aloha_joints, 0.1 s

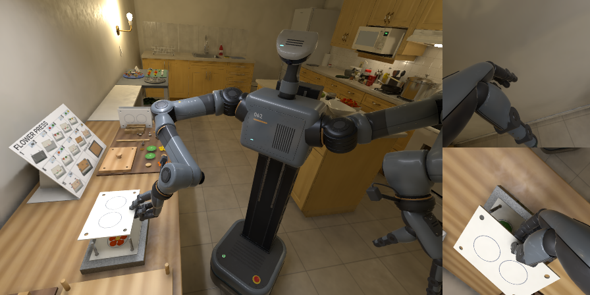R joints 64 57 -76 110 48 -98 -70, 598 -258 999, 65 -69 -32, -32 13 -94, 0, tips 21 54 117, 25 68 127, 6 64 125, -13 40 67. L joints 61 136 -60 130 -97 71 -99, 379 443 1116, -1 0 -100, -50 -87 1, 96, tips 17 13 122, 29 -106 123, 6 -107 125, -18 -107 121. Torso joints 694. Camera 839 223 1548, -72 -45 -53, -57 82 8
[1.057, 2.371, -1.049, 2.271, -1.695, 1.247, -1.725, 1.00, 0.017, 0.013, 0.122, 0.029, -0.106, 0.123, 0.006, -0.107, 0.125, -0.018, -0.107, 0.121, 1.120, 0.992, -1.320, 1.922, 0.838, -1.711, -1.227, 0.00, 0.021, 0.054, 0.117, 0.025, 0.068, 0.127, 0.006, 0.064, 0.125, -0.013, 0.040, 0.067, 0.694]

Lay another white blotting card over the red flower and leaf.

[1.056, 2.371, -1.049, 2.270, -1.695, 1.247, -1.725, 1.00, 0.017, 0.013, 0.122, 0.029, -0.106, 0.123, 0.006, -0.107, 0.125, -0.018, -0.107, 0.121, 1.121, 0.968, -1.337, 1.904, 0.831, -1.725, -1.226, 0.00, 0.022, 0.068, 0.109, 0.024, 0.058, 0.124, 0.006, 0.054, 0.121, -0.013, 0.040, 0.067, 0.694]
